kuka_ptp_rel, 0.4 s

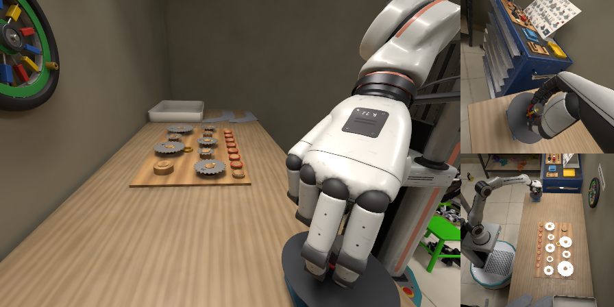R joints -56 29 86 -20 33 9, 469 610 103, 0 0 -100, 68 73 0, 36, tips 22 37 176, 34 93 178, 9 95 178, -15 61 80, -31 59 72. Torso joints 476. Base. Camera 611 808 319, 1 -92 -39, -100 -3 3

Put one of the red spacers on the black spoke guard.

PTP_REL {A1 -0.04, A2 0.37, A3 0.13, A4 -0.09, A5 -0.47, A6 0.36}
GRIP(44.0)
SET_thumb({thumb_x -0.1, thumb_y -6.2, thumb_z 0.2})
SET_index({index_x 0.1, index_y 6.5, index_z 0.1})
SET_middle({middle_x 0.0, middle_y 6.1, middle_z 0.1})
SET_ring({ring_x 0.2, ring_y -0.7, ring_z 1.2})
SET_little({little_x -0.3, little_y -0.5, little_z 1.0})
